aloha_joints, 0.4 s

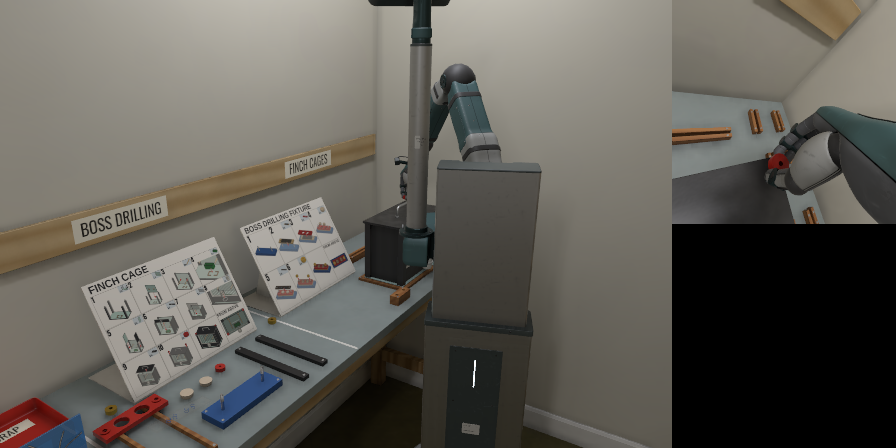R joints -28 32 104 11 6, 569 288 245, -9 3 -100, 92 39 -7, 19, tips 15 29 125, 21 63 125, 4 64 125. Torso joints 740. Base. Camera -1445 12 798, 92 25 -31, 26 -97 -2
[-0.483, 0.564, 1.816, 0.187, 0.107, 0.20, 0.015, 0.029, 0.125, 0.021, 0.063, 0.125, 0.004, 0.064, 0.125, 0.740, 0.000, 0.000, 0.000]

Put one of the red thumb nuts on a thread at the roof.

[-0.484, 0.572, 1.815, 0.181, 0.108, 0.05, 0.016, 0.038, 0.123, 0.020, 0.056, 0.123, 0.004, 0.060, 0.124, 0.740, 0.000, 0.000, 0.000]
